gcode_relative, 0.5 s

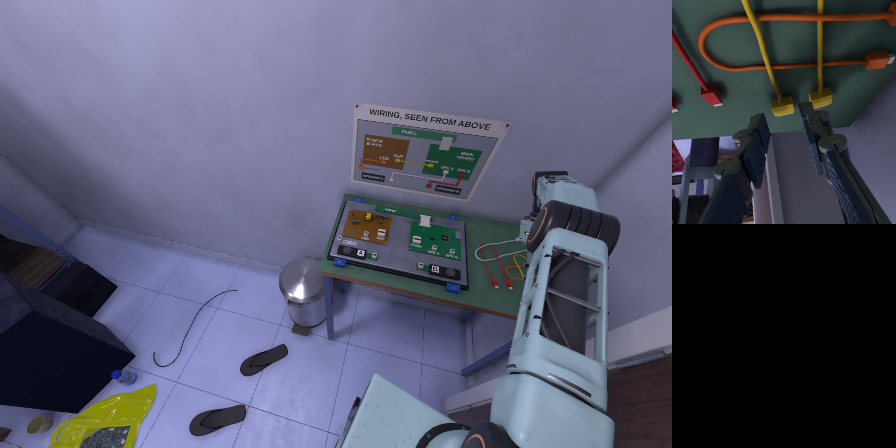R 577 -139 43, -49 -37 -79, 60 -80 0, 32. Base. Camera -14 174 741, 54 32 -78, 51 -86 0

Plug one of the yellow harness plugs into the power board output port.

G91 G1 X-3.9 Y-2.3 Z-8.3 A0.0 B0.0 C-1.4 S31.7
